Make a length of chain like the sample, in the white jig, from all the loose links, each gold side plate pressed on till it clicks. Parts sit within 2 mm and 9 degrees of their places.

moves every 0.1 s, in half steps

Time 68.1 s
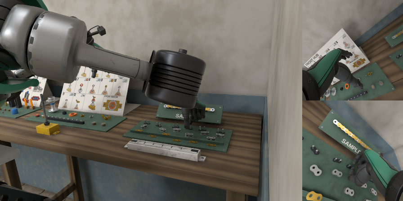C516 R533591458499600499544501590006t517532606i518562608m506544574r490540566l479539560e512522354 L447538496500600500457500410096t515512623i521394624m504394625r487393622l472396602e370536448

R498512500
R498512500
R498508500
R498506500
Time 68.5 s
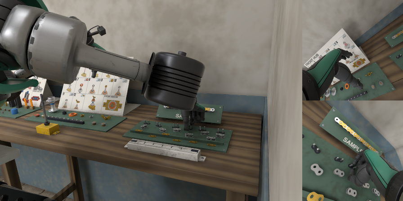C516 R532593458499600499544501590006t517532606i518562608m506544574r490540566l479539560e511523355 L447538496500600500457500410096t515512623i521394624m504394625r487393622l472396602e370536448

R500506500
R500508500
R500506500
R500498500
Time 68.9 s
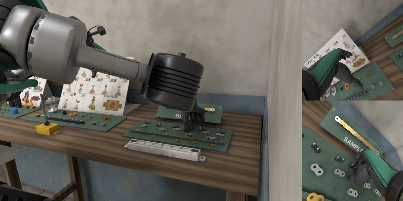C516 R532594458500600500544500590006t517532606i518562607m506544574r490540566l479539560e511523355 L447538496500600500457500410096t515512623i521394624m504394625r487393622l472396602e370536448

hold
R500500500
hold
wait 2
Rt500503500i500497500
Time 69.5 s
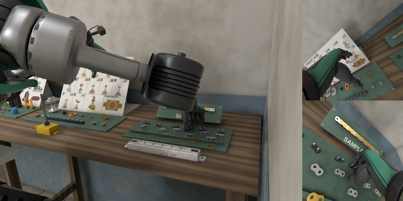C516 R532594458500600500544501590006t517532606i518562608m506544574r490540566l479539560e511523355 L447538496500600500457500410096t515512623i521394624m504394625r487393622l472396602e370536448

Rt500505500i500495500
hold
Ri500495500
Rt500499499i500499499
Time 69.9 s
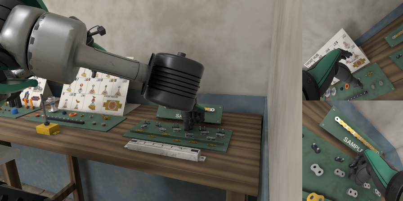C516 R532594458500600500544501590001t517535607i518559608m506544574r490540566l479539560e511523355 L447538496500600500457500410096t515512623i521394624m504394625r487393622l472396602e370536448

Rt501502498i501496498m500500498r500500498l500500498
Rt501505496i501494496m500500497r500500497
Rm500500497r500500497l501500497
R500496498t501507497i501493497m500500497r500500497
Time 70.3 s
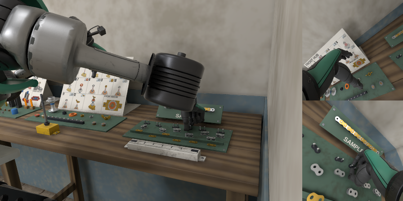C516 R532594458499600499544501590002t518534606i518558607m506544571r490540564l479539558e511523355 L447538496500600500457500410096t515512623i521394624m504394625r487393622l472396602e370536448

R500484498m500500497r500500497l501501498
R500470498m500500497r500500497l501500498
R497458492m500500497r500500497l500500498
R494456479
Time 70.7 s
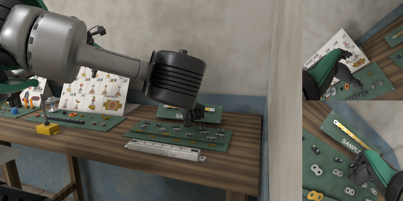C516 R532589458500600499544501590002t518534606i518558608m506544568r490540560l479540555e512521353 L447538496500600500457500410096t515512623i521394624m504394625r487393622l472396602e370536448

R491462457m500500497r500501497l500500498
R487472436
R483486416500498500500m500500497l500501498
R483494405
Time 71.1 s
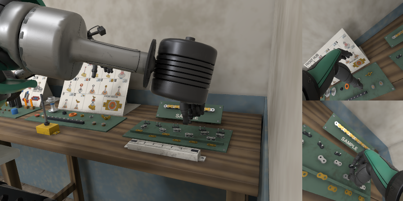C516 R530583446500600500544500590002t518534606i518558608m506544565r490541558l479540553e514516341 L447538496500600500457500410096t515512623i521394624m504394625r487393622l472396602e370536448

R481500399m500501498r499501499
R481500399498498502500
R479500399498496502500m500501499l500501499
R479500401r500501499
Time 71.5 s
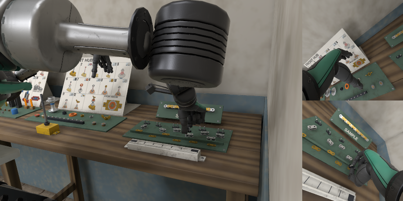C516 R526583426500600500542500591002t518534606i518558608m506545563r490542557l478541552e513505324 L447538496500600500457500410096t515512623i521394624m504394625r487393622l472396602e370536448

R482502409
R485504422500498502500
R488508442
R492506463
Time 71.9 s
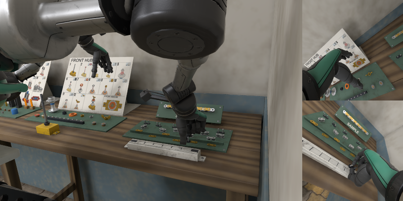C516 R523584410500600500541500591003t518534606i518558608m506545563r490542556l478542551e510493314 L447538496500600500457500410096t515512623i521394624m504394625r487393622l472396602e370536448

R496504483
R499500494
hold
R500500500
hold
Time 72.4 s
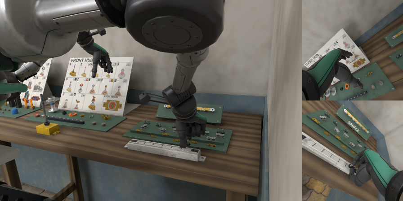C516 R523584408499600499541501591003t518534606i518558608m506545563r490542556l478542551e509492313 L447538496500600500457500410096t515512623i521394624m504394625r487393622l472396602e370536448

R500504502
R501512506498500500500
R501520508
R501520506
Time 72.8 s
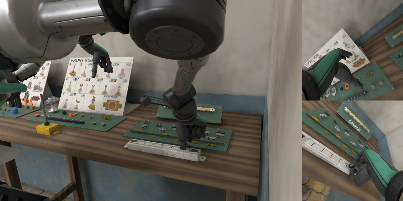C516 R523587409499600498541502591003t518534606i518558608m506545563r490542556l478542551e510494314 L447538496500600500457500410096t515512623i521394624m504394625r487393622l472396602e370536448

R500516502500502498500
R500510498
R500506498
hold
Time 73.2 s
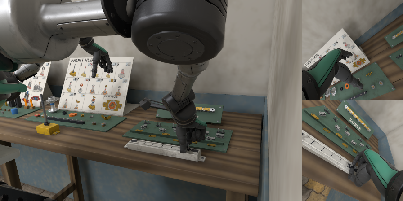C516 R523589409500600499542501591003t518534607i518558608m506545563r490542556l478542551e510495315 L447538496500600500457500410096t515512623i521394624m504394625r487393622l472396602e370536448

hold
Rt500506497i501495498
Rt500502499i500498499
Rt500499500i500501500
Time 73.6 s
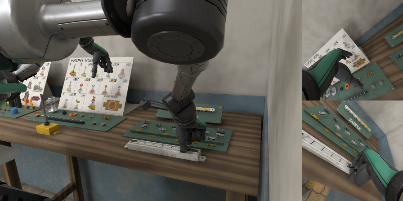C516 R523589409500600499542501591003t518534607i518558608m506545563r490542556l478542551e510495315 L447538496500600500457500410096t515512623i521394624m504394625r487393622l472396602e370536448

Rt500498500i500502500
Rt500497500i500503500
Rt500497501i499503501
Rt500496500i499505500
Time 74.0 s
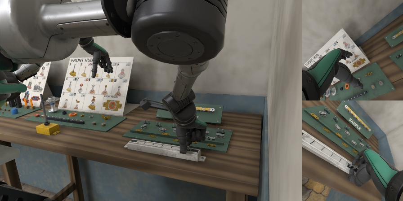C516 R523589409500600499542501591007t518531607i518560607m506545563r490542556l478542551e510495315 L447538496500600500457500410096t515512623i521394624m504394625r487393622l472396602e370536448

Rt500496500
Rt500496500i499504500
Rt500499500
R500496500t500501500i499502501m500500501r500500501l500500501
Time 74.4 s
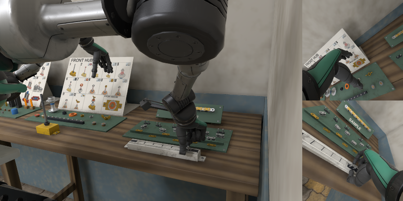C516 R523589409500600499542501591012t518527606i518565607m506545563r490542556l478542551e510495315 L447538496500600500457500410096t515512623i521394624m504394625r487393622l472396602e370536448

R500482500t500502500i500500501m500499505r500500503l501498503
R500470502m500499506r500499503l501497504
R505470509i500499500m500500506r500498507l501497504
R512480519t500501500m500500506l500499505
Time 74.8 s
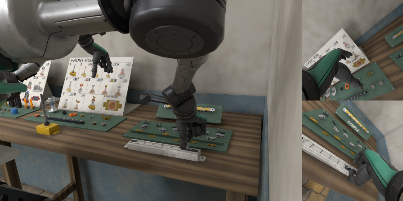C516 R524584410500600499542501591010t518529607i517564608m506544569r490540562l479538556e510494314 L447538496500600500457500410096t515512623i521394624m504394625r487393622l472396602e370536448

R526492537500502500500m500500505r500500504l500501503
R538498553500504500500m500499504r500500502l500501503
R551500568500506500500m500500502r500500502
R556500577502506500500
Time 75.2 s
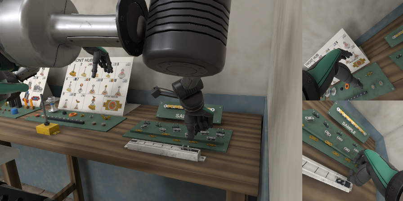C516 R532584421500600498545502589009t518530607i517564608m506543574r490540565l478539559e512501320 L447538496500600500457500410096t515512623i521394624m504394625r487393622l472396602e370536448

R559502581502508500500
R559504579500508498500e510552574
R554508575500506498500e506544573
R547514564500504498500e502536569
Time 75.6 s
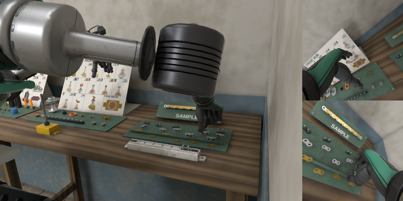C516 R543586437499600499548502588009t518530607i517564608m507544574r490540566l478539559e514512334 L447538496500600500457500410096t515512623i521394624m504394625r487393622l472396602e370536448

R533522544500504498500
R521518529
R511510513
hold
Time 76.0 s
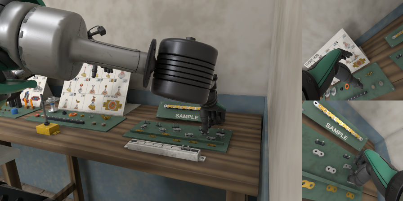C516 R547589442500600499549501587009t518530607i517564608m507544574r490540566l478539559e514517343 L447538496500600500457500410096t515512623i521394624m504394625r487393622l472396602e370536448

hold
hold
hold
R494508503
R487516505
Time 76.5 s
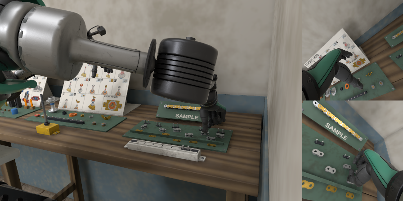C516 R547589442500600499550501587009t518530607i517564608m507544574r490540566l478539559e514517343 L447538496500600500457500410096t515512623i521394624m504394625r487393622l472396602e370536448

R485522504
R492520503
R496518502
R498514502
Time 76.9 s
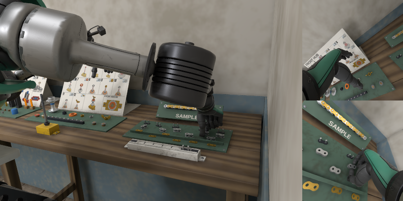C516 R545593443500600499550501587009t518530607i517564608m507544574r490540566l478539559e513519344 L447538496500600500457500410096t515512623i521394624m504394625r487393622l472396602e370536448

hold
hold
hold
Rt500505500i501495500
hold
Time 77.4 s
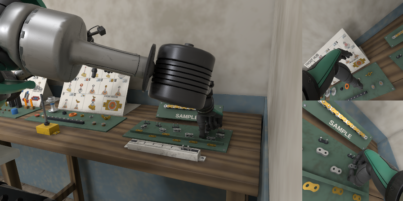C516 R545594443500600499550501587006t518532607i518562608m507544574r490540566l478539559e513519344 L447538496500600500457500410096t515512623i521394624m504394625r487393622l472396602e370536448

hold
Ri500496501
Rt500498500i500499500
R500502498t500500498i500497498m500500499r500500499l501500499
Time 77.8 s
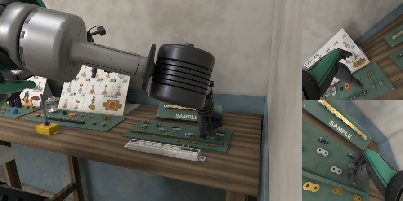C516 R545594443500600499550501587004t518533607i518559608m507544574r490540566l478539559e513519344 L447538496500600500457500410096t515512623i521394624m504394625r487393622l472396602e370536448

Rt500504497i501495497m500500497r500500497l501500497
Rt501506497
R500492500t501506498i501494498m500500497r500500497
R500478500m500500497r500500497l500500498
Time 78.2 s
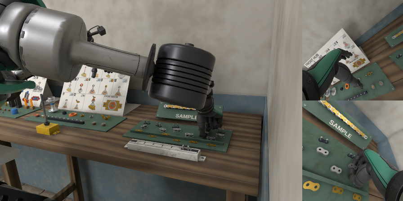C516 R545594443500600499550501587002t518534606i519558607m507544570r490540562l479539557e513519344 L447538496500600500457500410096t515512623i521394624m504394625r487393622l472396602e370536448

R498464496t500506498m500500497l500500498
R493456487t500507497i501494497m500500497r500500497l500501498
R485458470i501493497m500500497r500500497l501501498
R477466451
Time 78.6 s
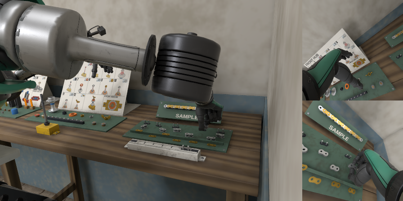C516 R543586439500600499550501587002t518534606i518558608m507544567r490540559l479540554e514515339 L447538496500600500457500410096t515512623i521394624m504394625r487393622l472396602e370536448

R469478432m500500497r500501498l500501498
R465490420500498502500
R460498411
R458502409500498502500m500501498r499501498l500501498
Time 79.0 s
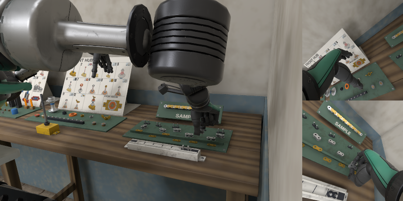C516 R536584423500600499549501587002t518534606i518558608m507544564r490541558l479541552e513505325 L447538496500600500457500410096t515512623i521394624m504394625r487393622l472396602e370536448

R460502413500498500500
R465504422
R471504438500498502500r500502499
R481506458
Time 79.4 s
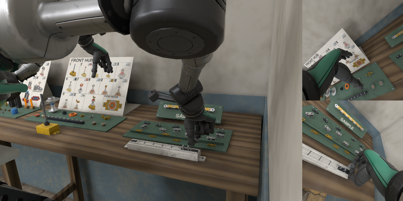C516 R529584408500600500548500588002t518534606i518558608m507545563r490543556l478542551e510494314 L447538496500600500457500410096t515512623i521394624m504394625r487393622l472396602e370536448

R489504477
hold
R498500498
R500500500
hold
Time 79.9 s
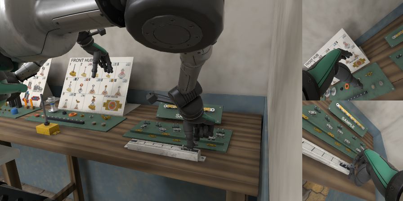C516 R528585406500600499548501588002t518534606i518558608m507545563r490543555l478542550e509492313 L447538496500600500457500410096t515512623i521394624m504394625r487393622l472396602e370536448

hold
R496502502500498500500
R492504503
R489506505
R494506503500498500500
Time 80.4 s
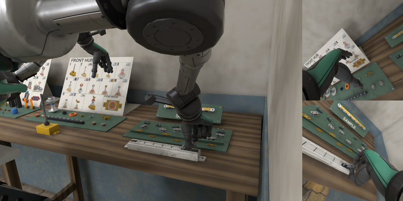C516 R527586407500600499547501588002t518534606i518558608m507545563r490543555l478542550e509493313 L447538496500600500457500410096t515512623i521394624m504394625r487393622l472396602e370536448

R498506502
R500508498
R500510500
R500512500
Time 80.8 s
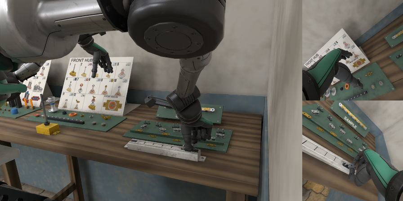C516 R527587407500600499547501589002t518534606i518558608m507545563r490543555l478542550e510493314 L447538496500600500457500410096t515512623i521394624m504394625r487393622l472396602e370536448

R500510500
R500508500
R500508500
hold
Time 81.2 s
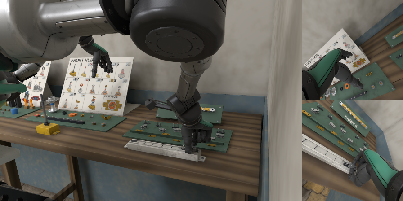C516 R527589407500600500546501589002t518534606i518557608m507545563r490543555l478542550e510495314 L447538496500600500457500410096t515512623i521394624m504394625r487393622l472396602e370536448

hold
Rt500506498i501494497
Rt500502499i501497499
Rt500499500i500501500
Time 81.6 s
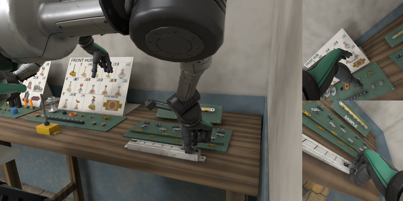C516 R527589407500600500547500589002t518534606i519557608m507545563r490543555l478542550e510495314 L447538496500600500457500410096t515512623i521394624m504394625r487393622l472396602e370536448

hold
Rt500498500i499502500
Rt500497500i499503500
hold
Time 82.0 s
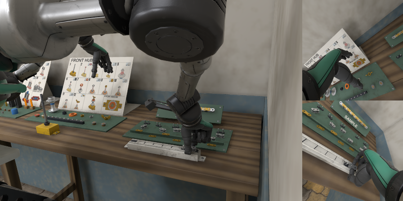C516 R527589407500600499547501589006t518531606i518559607m507545563r490543555l478542550e510495314 L447538496500600500457500410096t515512623i521394624m504394625r487393622l472396602e370536448

hold
Ri500502501
R500486500
R500472500
R503468508t500501500m500499503r500499502l500499501
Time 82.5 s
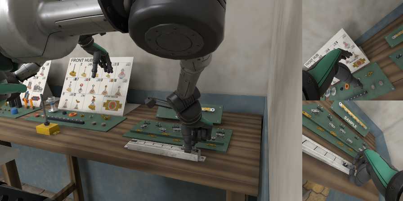C516 R527587407500600499547501588008t518530606i518562608m507545563r490543555l478542550e510493314 L447538496500600500457500410096t515512623i521394624m504394625r487393622l472396602e370536448

R506478517500498500500m500499507r500498506l501498505
R516490536500496500500m500498507r500499504l500498504
R526496555500494500500m500499507r500499507l501498506
R534498574500494500500m500500505r500499505
